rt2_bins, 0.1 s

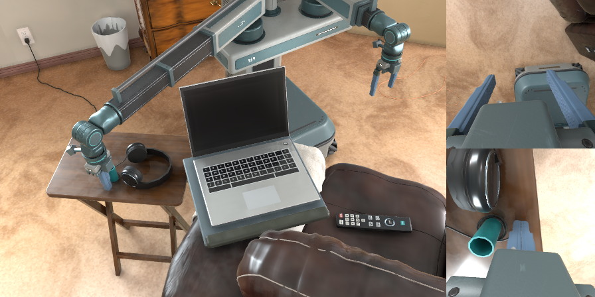R 383 -888 635, 0 0 -100, 64 -77 0, 0. L 476 172 636, 0 0 -100, 0 -100 0, 80. Camera 1334 -925 1734, -61 29 -74, 48 88 -5

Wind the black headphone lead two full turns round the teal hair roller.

0 132 123 128 128 127 117 255 128 128 128 128 128 128 0
